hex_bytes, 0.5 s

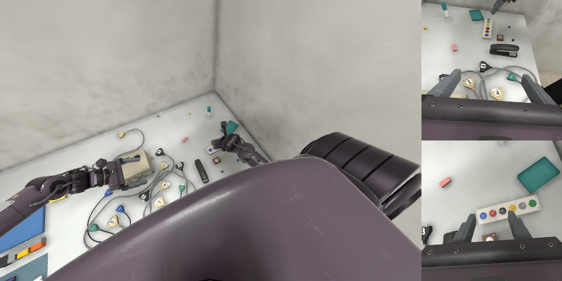R 43 693 399, -22 83 51, 94 5 33, 57. L -316 617 203, 72 58 38, 48 -2 -88, 110. Base. Camera 839, 0 86 51, 100 0 0

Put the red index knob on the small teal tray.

6CC7F2BB77E96016FCB918027FD805800800800000800800800
